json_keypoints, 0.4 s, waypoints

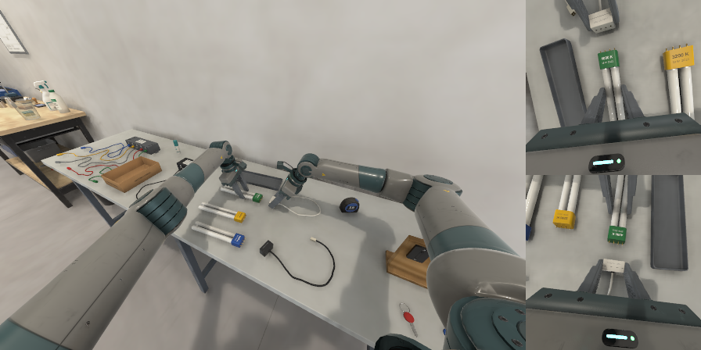R 669 -258 24, 32 36 -88, 75 -66 0, 47. L 770 -139 23, 2 -29 -96, -73 64 -21, 37. Camera 140 -30 597, 76 -25 -59, -31 -95 0
{"right": {"points": [630.9, -300.8, 129.6, 643.7, -235.7, 24.0, 694.0, -280.3, 24.0]}, "left": {"points": [767.3, -104.1, 137.6, 748.9, -121.2, 16.9, 790.4, -157.7, 29.0]}}

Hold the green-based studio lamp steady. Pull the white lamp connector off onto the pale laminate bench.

{"right": {"points": [628.3, -304.7, 125.1, 646.4, -244.4, 19.7, 685.6, -279.1, 19.5]}, "left": {"points": [767.2, -103.8, 137.4, 752.5, -124.2, 17.7, 787.0, -154.4, 27.9]}}
